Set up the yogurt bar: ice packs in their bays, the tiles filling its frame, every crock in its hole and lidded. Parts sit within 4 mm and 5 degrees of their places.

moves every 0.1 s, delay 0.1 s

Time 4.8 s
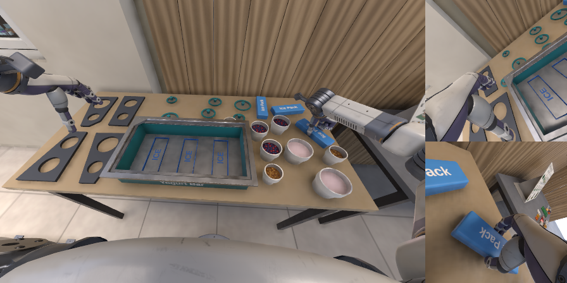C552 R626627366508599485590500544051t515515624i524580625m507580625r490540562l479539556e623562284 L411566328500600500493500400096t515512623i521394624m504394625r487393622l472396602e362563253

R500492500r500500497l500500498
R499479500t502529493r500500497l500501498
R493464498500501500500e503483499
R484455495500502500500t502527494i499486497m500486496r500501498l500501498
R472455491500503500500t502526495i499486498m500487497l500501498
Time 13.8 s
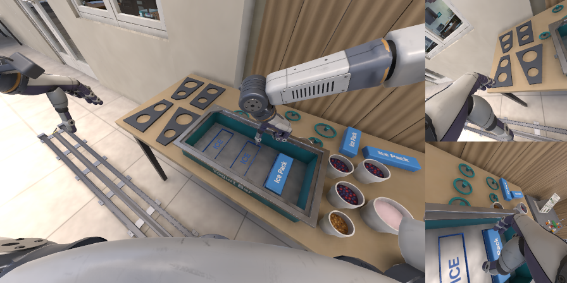C552 R559599330503599488596501527069t515504624i524589625m507589625r490540566l479539559e602516294 L411566328500600500493500400096t515512623i521394624m504394625r487393622l472396602e362563253

R559501499502488500500
R558502499501488500500e554519456
R559502499501489500500e554531452
R558502499502489500500e549538448
R558502499502489500500e543541444
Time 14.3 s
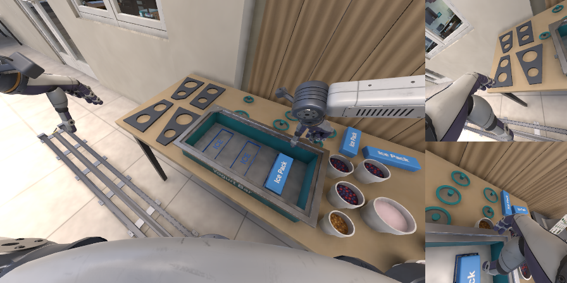C552 R589600330504600491589500546069t515504624i524589625m507589625r490540566l479539559e629528271 L411566328500600500493500400096t515512623i521394624m504394625r487393622l472396602e362563253

R558502499502488500500e534540443
R558502499501488501500e526536443
R559502499501489501500e519532445
R559501499502489501500e512527450
R559501499502488500500
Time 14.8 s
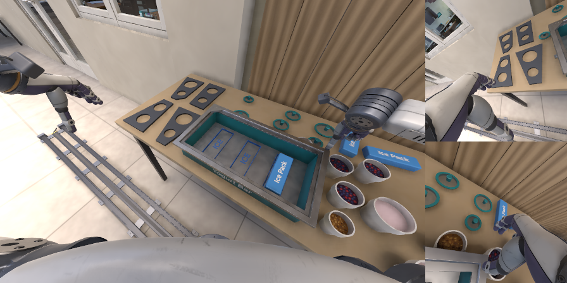C552 R619601330504600494578501563069t515504624i524589625m507589625r490540566l479539559e641545242 L411566328500600500493500400096t515512623i521394624m504394625r487393622l472396602e362563253

R557502499502488500500
R559503499501488501500
R558503500501489501500
R558504500501489501500
R558506500502488501500
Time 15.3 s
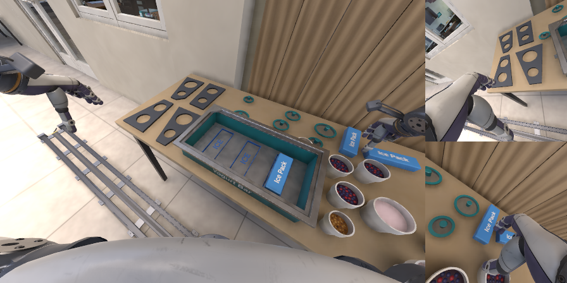C552 R649602329503600497563501577069t515504624i524589625m507589625r490540566l479539559e642553228 L411566328500600500493500400096t515512623i521394624m504394625r487393622l472396602e362563253

R558508500502488501500
R557510499501488501500
R556513500501489501500
R554519500501489500500
R548525500501490500500
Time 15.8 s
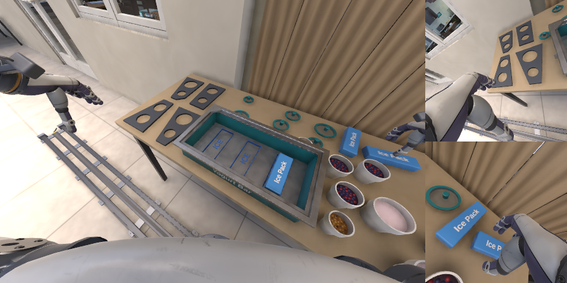C552 R678608329500600499546501589069t515504624i524589625m507589625r490540566l479539559e642552231 L411566328500600500493500400096t515512623i521394624m504394625r487393622l472396602e362563253

R534526499501493500500
R518523500
R507515500500499499500
hold
hold
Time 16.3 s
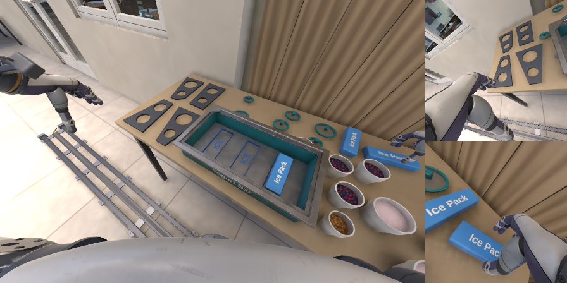C552 R691618329500600500538500592069t515504624i524589625m507589625r490540566l479539559e642551237 L411566328500600500493500400096t515512623i521394624m504394625r487393622l472396602e362563253

R499500500
R499502500
R500511500
R500521499t500506500i500493500m499494500
R500524499t500512500i500488500m499488500
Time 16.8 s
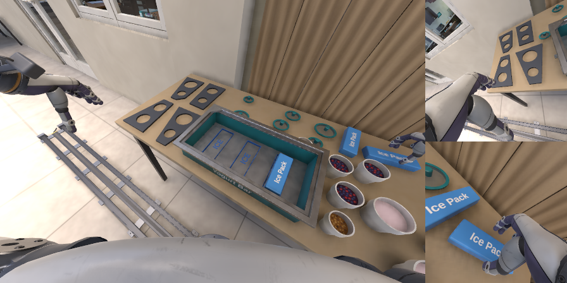C552 R691622329500600500539500592067t515506624i524587625m507587625r490540566l479539559e642551239 L411566328500600500493500400096t515512623i521394624m504394625r487393622l472396602e362563253

R500519500t500512500i500489500m500489500
R500511500t501506500i499497500m500498500r500500499
Rt501515498i499495499m500496498r500500497l500501498
Rt502526495i499489498m500490497l501500497
Rt502527495i499487499m500488497r500500497l501501497
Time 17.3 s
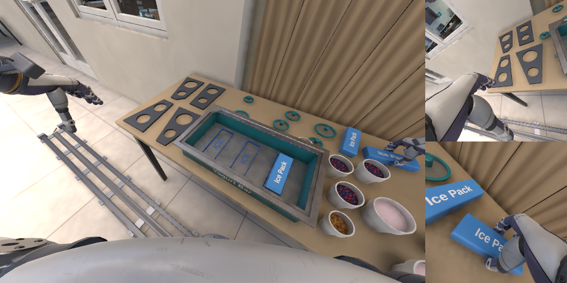C552 R691627329500600500539500592051t515514624i524580625m506580625r490540564l479539557e642552240 L411566328500600500493500400096t515512623i521394624m504394625r487393622l472396602e362563253

Rt502529494i499483498m500485497r500500497l501501498
Rt502528494r500500497l500500498
R500499500m499485497r500500497l500500498
R499487500500499501500r500500497l500500498
R496473500500498501500
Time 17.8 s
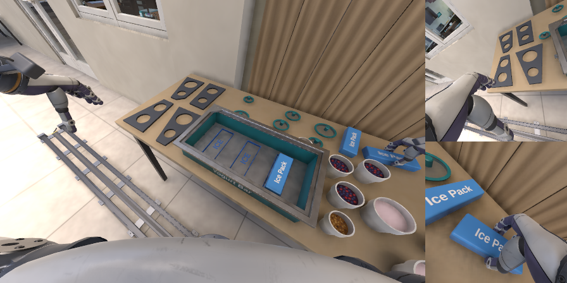C552 R690626328500600500538500592050t515514624i524579625m506579625r490540559l479540554e642552239 L411566328500600500493500400096t515512623i521394624m504394625r487393622l472396602e362563253

R485460500500496500500i499486498m500487497r500501498l500501498
R472456500500493499500t502527494m500488497
R459459500501490500500t502526495i499487498r499501498
R450467500500488500500t502524495m499489497r499501499l500501499
R445475500500486500500i499488498
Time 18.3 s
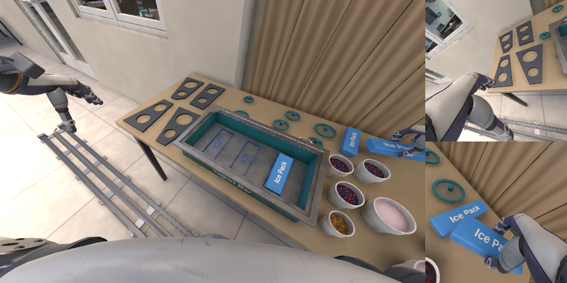C552 R675607329500600500525500597050t515514624i524579625m507579625r490541557l478541552e642552228 L411566328500600500493500400096t515512623i521394624m504394625r487393622l472396602e362563253

R443481501500485500500t502523496r500502499
R442484500500485501500
R441487500500485501500
R440489500500485501500
R440492500500484501500
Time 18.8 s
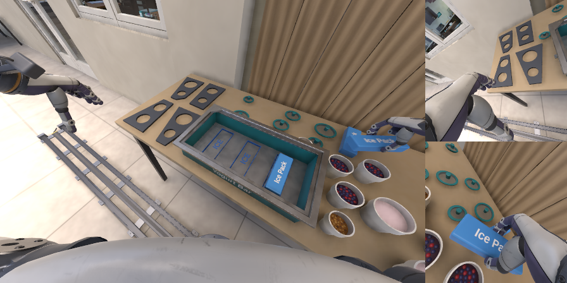C552 R646600329501600501500499600051t515513624i524579625m506579625r490543556l478542551e642553223 L411566328500600500493500400096t515512623i521394624m504394625r487393622l472396602e362563253

R440493501500484501500
R440494500499484501500t502525496
R441494500499485500500
R440494500500485500500
R441494500500485501500
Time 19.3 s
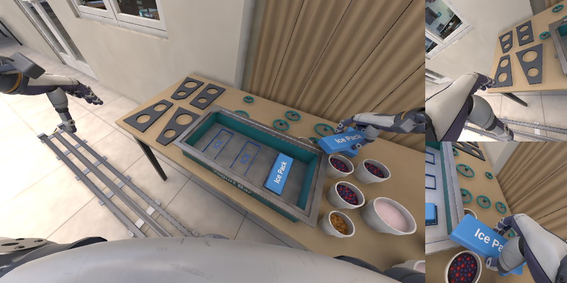C552 R615597329501600500472500596051t515513625i524579625m506579625r490543556l478542551e642552226 L411566328500600500493500400096t515512623i521394624m504394625r487393622l472396602e362563253

R440494500500485501500
R441494500500485501500
R441494500500485500500e499490528 Le499500500
R441494500500485500500e497486532
R441493501500485500500
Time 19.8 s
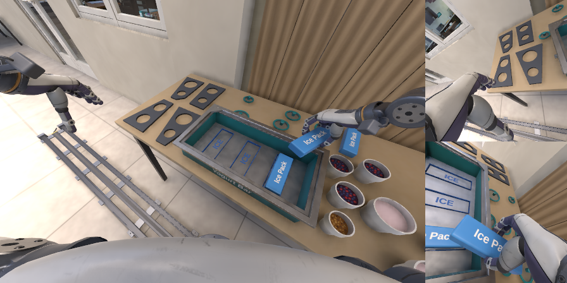C552 R585594329501600500448500585051t515513625i524579625m506579625r490543556l478542551e642547239 L411566328500600500493500400096t515512623i521394624m504394625r487393622l472396602e361563253

R440496500500485501500
R441498500500485501500
R442502500500485501500e487485542
R442508500500485500500
R446518500500486500500
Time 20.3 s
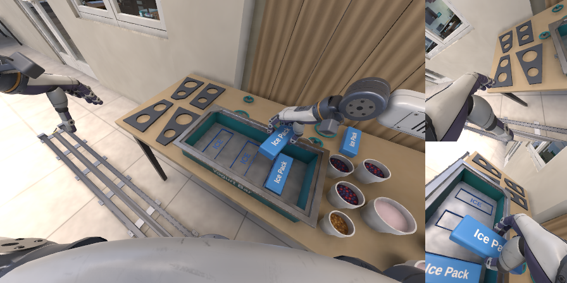C552 R554594329501600500427500568051t515513625i524579625m506579625r490543556l478542551e636540261 L411565328500600500493500400096t515512623i521394624m504394625r487393622l472396602e361562253

R451528500500488501500
R463540500500491501500
R474546500501493501500
R486542499
R495532499e494510510
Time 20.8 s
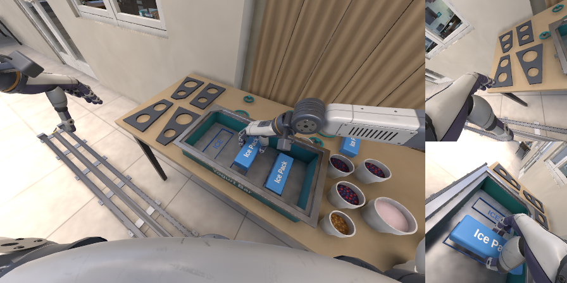C552 R537613329500600500417500556051t515513625i524579625m506579625r490543556l478542551e628545278 L411565328500600500493500400096t515512623i521394624m504394625r487393622l472396602e362562252

R499517500500500500500e497504505
hold
Rt503525495m500489498
R501498500
R501499500
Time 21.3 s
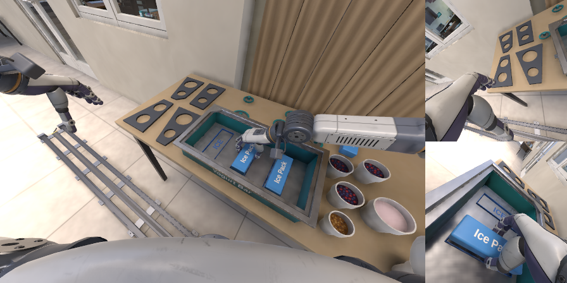C552 R537619329500600500417500556051t515514625i524579625m506579625r490543556l478542551e627547280 L411566328500600500493500400096t515512623i521394624m504394625r487393622l472396602e362563253

R500500502
R500501504500501500500
R500502503
R500504501
R500506500
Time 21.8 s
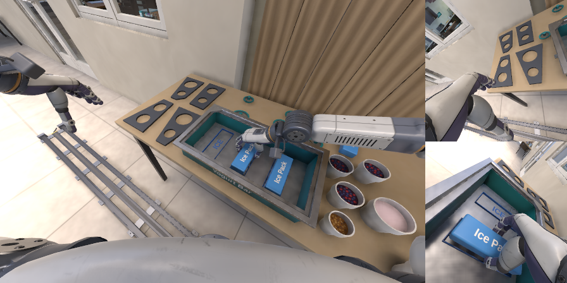C552 R537620330500600500418500557051t516514625i524579625m506579625r490543556l478542551e627547280 L411566328500600500493500400096t515512623i521394624m504394625r487393622l472396602e362563253

R500508500
R500508499
R500507499
Rt501524495i498487498
hold
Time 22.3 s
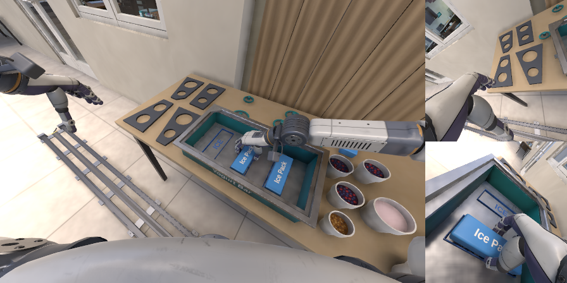C552 R537623330500600500418500557051t515514625i524579625m506579625r490543556l478542551e626549281 L411566328500600500493500400096t515512623i521394624m504394625r487393622l472396602e362563253

hold
R500501500t501519497i499491499m500492498
R500500500t500506500i500497500m500497500
Rt500499500i500501500m500501500
Rt500497500i500503500m500503500
Rt500496500i500505500m500505500
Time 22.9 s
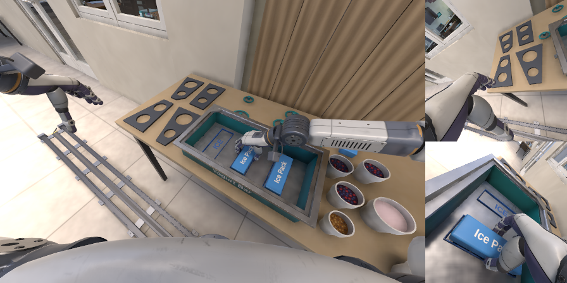C552 R537623330500600500418499557054t515511625i524580625m506580626r490543556l478542551e626549281 L411566328500600500493500400096t515512623i521394624m504394625r487393622l472396602e362563253

R500498500t500493500i500508500m500508500r500498503l501498502
R500487500t500495500i500506500m500506500r500497504l500499503
R501473500t500496500i500504500m500504500r500500505l500498506
R505460501501501500500m500502500r500499503
R513455502501501499500t500499500r500500502l500500503e510479483
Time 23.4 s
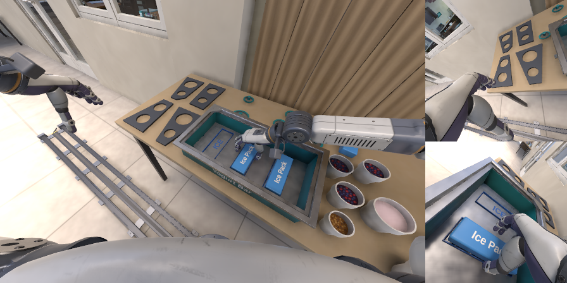C552 R537616330500600500418500557069t515504625i524588625m506589626r490541561l478540556e628545278 L411566328500600500493500400096t515512623i521394624m504394625r487393622l472396602e362563253

R525458504502500499500r500500502l501500502
R536465506502500498500r500500502
R546476507502501498500r500500502
R551485509503501498500r500500502l500500501
R554493509503501497500t500501500r500500502
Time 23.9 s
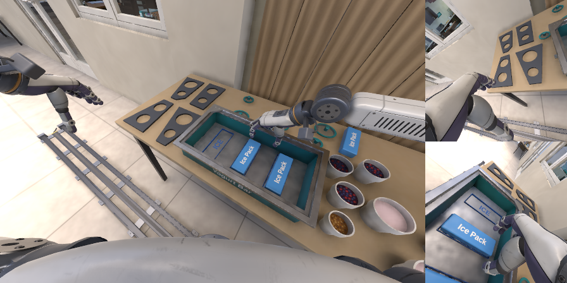C552 R554599333502600504419499558070t515504625i524589625m506589625r490541564l479539559e636542263 L411566328500600500493500400096t515512623i521394624m504394625r487393622l472396602e362563253

R555498509503501497500
R554502509503501497500r500499501
R554505510504501497500
R553507509504501497500
R554509509503501497500e504504481
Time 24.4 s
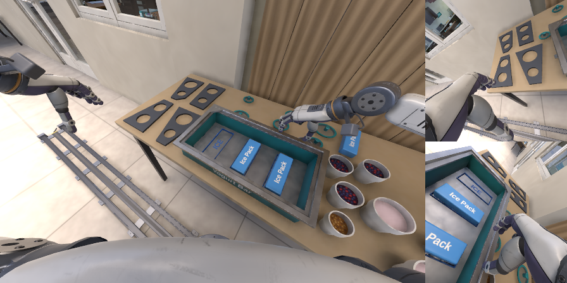C552 R582599338507599511419499559070t515504625i524589625m506589625r490540566l478539559e640547249 L411566328500600500493500400096t515512623i521394624m504394625r487393622l472396602e362563253

R553510509503501497500e503503485
R554511510504501497500e502503488
R553512509504501497500
R554512509503501497500
R554512508503501497500
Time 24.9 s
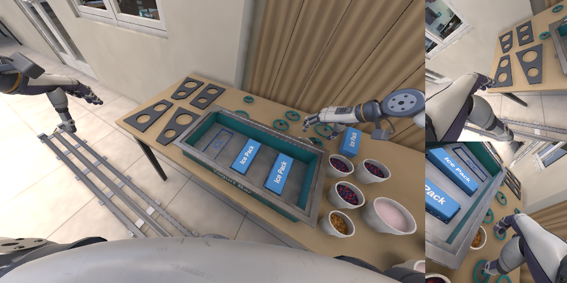C552 R610604343512598516420499561070t515504625i524589625m506589625r490540566l478539559e641549243 L411566328500600500493500400096t515512623i521394624m504394625r487393622l472396602e362563253

R553511509503501497500
R553512509504501497500
R553513509504501497500
R553513509504501496500
R553512510503501496500
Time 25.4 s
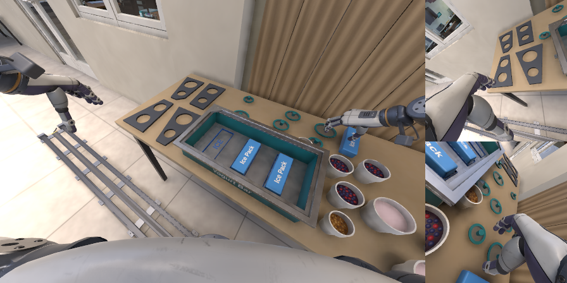C552 R637610347516596522421499562070t515504625i524589625m506589625r490540566l478539559e641551245 L411566328500600500493500400096t515512623i521394624m504394625r487393622l472396602e362563253

R552513509503501497500e497502519
R548514508503500497500e496503522
R540513506503500497500e495504519
R527511504502501498500
R514506503
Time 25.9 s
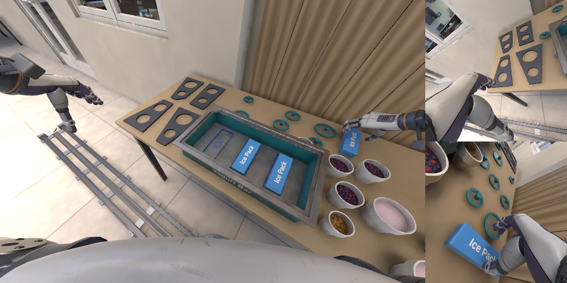C552 R661617351521594526422500562070t515504625i524589625m506589625r490540566l478539559e639553255 L411566328500600500493500400096t515512623i521394624m504394625r487393622l472396602e362563253

hold
hold
hold
R500510500
R500521500500499500500t500505500i500494500m500494500
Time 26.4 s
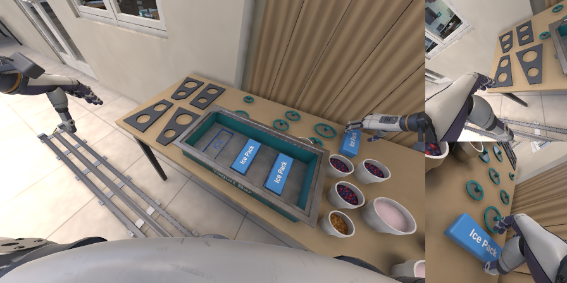C552 R663618352522594527422500563070t515504625i524589625m506589625r490540566l478539559e639554256 L411566328500600500493500400096t515512623i521394624m504394625r487393622l472396602e362563253

R500524500t500511500i500488500m500488500
R500519501t500511500i500489500m500488500
R500510500t500503500i500501500m500495500
Rt501503500i499498500
Rt502515498i499493499m500494498r500501498l501500498
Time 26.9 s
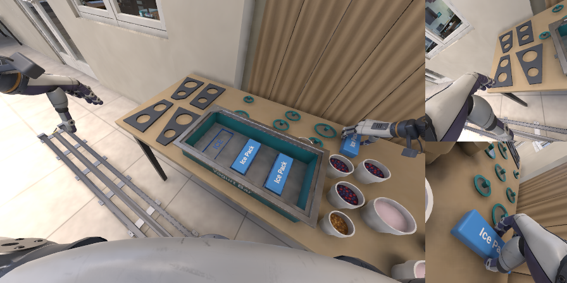C552 R663626352521594527422500562054t514512625i524580626m506580626r490540566l478539559e638557258 L411566328500600500493500400096t515512623i521394624m504394625r487393622l472396602e362563253

R501501500t502526495i499486498m500488496r500500497
Rt502528494i499486498m500486496r500500497l501500497
Rt502529493i499484497m500484496r500500497
R500499500r500500497l500500498
R499487500t502529494r500500497l500500498
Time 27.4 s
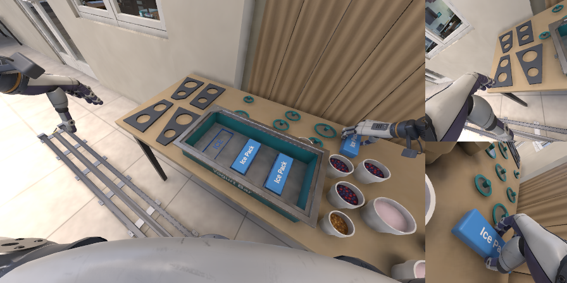C552 R663626352521594527422500562050t515514624i524579625m507579625r490540562l479539556e638557258 L411566328500600500493500400096t515512623i521394624m504394625r487393622l472396602e362563253

R497473500i498485498r500500497l500501498
R489458500t502528494i498486498m499486497l500501498
R480451499t502525495i499488498m499487497r500501497l500501498e505481483 Le500500500
R468453499t501523496m499489497l500501498
R459462499500499500500t501521497i499489499m500489498l500501498
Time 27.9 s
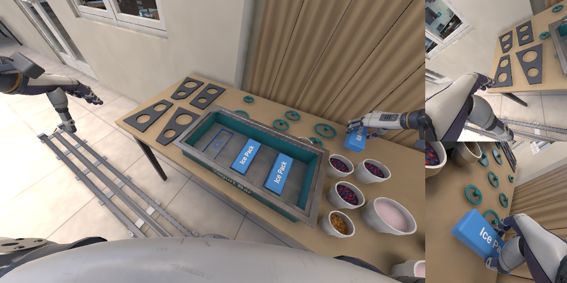C552 R658610352522594527422500562050t515513624i524579625m506578625r490541558l479541553e640550250 L411566328500600500493500400096t515512623i521394624m504394625r487393622l472396602e362563253

R452472499i499490499m500490498r499501499
R448478499t501520497
R446484498500499500500t501521497r500502499
R445487499t501523496m499489497
R444491499t501524495i499488498m499488497
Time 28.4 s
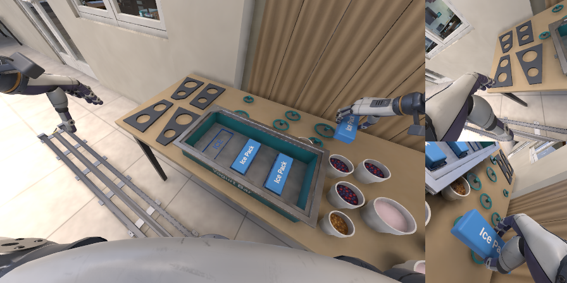C552 R635598351522594527421501561051t515513624i524579625m507578625r490542556l478542551e641548245 L411566328500600500493500400096t515512623i521394624m504394625r487393622l472396602e362563253

R443494498500499501500t501525495e498493504
R443496498t501526495i499487498e498492509
R443497498500499500500m500487497
R443500498
R443500499500499501500
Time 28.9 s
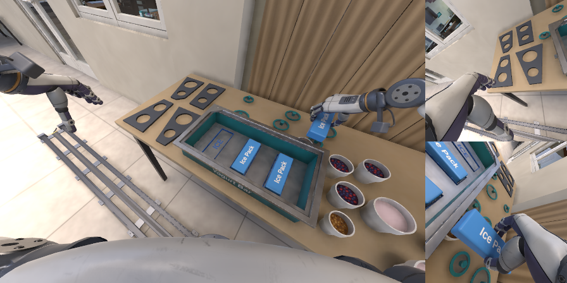C552 R603596351522594528420501560050t515513624i524579625m506578625r490543556l478541551e640545249 L411566328500600500493500400096t515512623i521394624m504394625r487393622l472396602e362563253

R443500499
R444500498500499500500t501525496i499488498m499488497
R443500498500498500500e490489528
R443500498e486488533
R444499498t501524496e484488534
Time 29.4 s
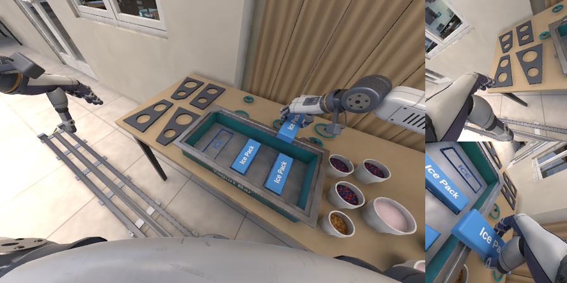C552 R577596350521594528419500559051t515513624i524579625m506578625r490543556l478541551e637542259 L411566328500600500493500400096t515512623i521394624m504394625r487393622l472396602e362563253

R444500498e481489536
R443500498500499500500
R443500498
R444500498500499501500
R444500498500499501500e468494538
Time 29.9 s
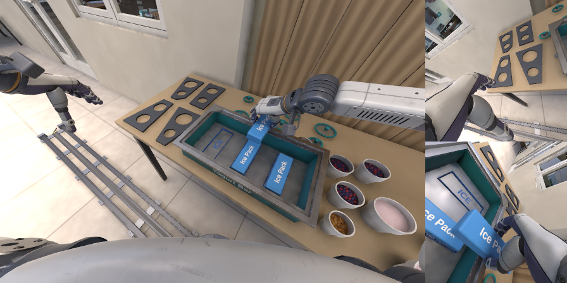C552 R545596349521594528418501557051t515513624i524578625m506578625r490543556l478541551e624537282 L411566328500600500493500400096t515512623i521394624m504394625r487393622l472396602e362562253

R443502498e463494539
R444504499500499500500e461496537
R447512499e459504535
R454522499500499500500e463512530
R465534498e469520524
